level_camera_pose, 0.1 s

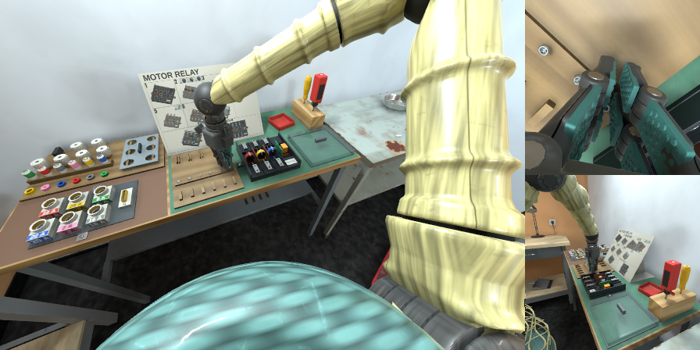R -139 445 468, 1 100 -1, 63 0 78, 8. Camera 482, 0 74 67, 100 0 0
R465611367501600499563500578008

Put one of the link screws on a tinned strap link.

R465608367501600499563500578000
